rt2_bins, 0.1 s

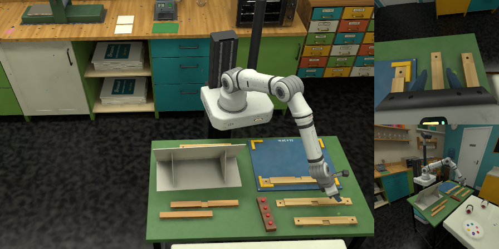R 675 309 67, 12 56 -82, 98 -21 0, 48. Base. Camera 1459 -579 1470, -70 16 -70, 23 97 -1

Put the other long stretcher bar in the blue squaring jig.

0 128 128 125 128 128 128 143 128 128 128
